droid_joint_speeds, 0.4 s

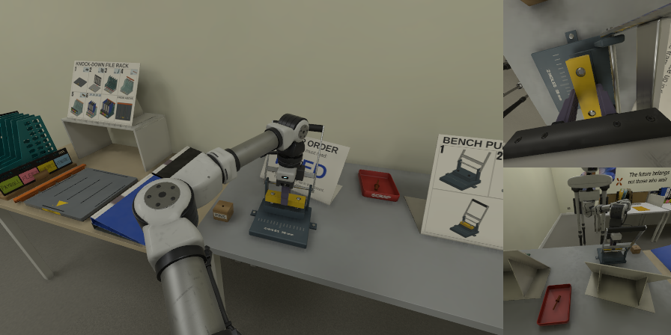R joints -62 103 85 82 78 96 60, 781 193 87, 0 0 -100, 99 16 0, 33. Torso joints 549. Camera 250 41 514, 77 39 -51, 45 -89 0

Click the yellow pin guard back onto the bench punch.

[-0.01, -0.07, 0.06, 0.04, 0.06, -0.08, -0.02, 1.00, 0.000]
